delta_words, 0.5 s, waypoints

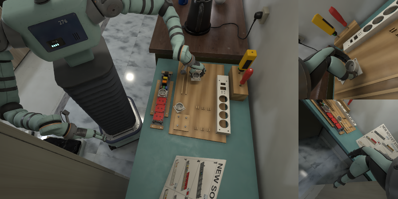R -322 710 225, 0 100 0, 99 0 -10, 81, tips 13 -10 103, 18 89 104, 3 90 105. L 196 740 574, 1 100 0, -100 1 -9, 36, tips 13 -15 104, 17 -63 105, 3 -64 105. Base. Camera 819, -8 86 50, 100 9 0

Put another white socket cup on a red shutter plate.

R right 0 tipaway 0t500500500 L left 107 down 1 near 65 cw 2 close 15t501485497i500509498m500506499 B500500500
